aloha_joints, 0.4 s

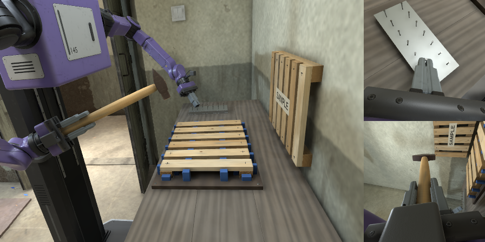R joints 118 126 -36 126 58 -85 -114, 179 -162 987, 88 34 31, 35 -3 -94, 25. L joints 49 91 84 99 152 25 -107, 417 418 834, 49 -47 -73, -69 -72 0, 1. Torso joints 836. Base. Camera 554 -709 1193, -18 91 -36, 98 15 -10
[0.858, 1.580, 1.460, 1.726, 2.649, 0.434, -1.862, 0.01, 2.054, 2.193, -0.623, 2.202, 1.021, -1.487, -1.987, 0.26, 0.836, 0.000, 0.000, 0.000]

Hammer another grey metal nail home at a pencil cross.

[0.888, 1.670, 1.506, 1.829, 2.449, 0.461, -1.657, 0.03, 2.062, 2.200, -0.625, 2.194, 1.012, -1.508, -1.969, 0.00, 0.836, 0.000, 0.000, 0.000]
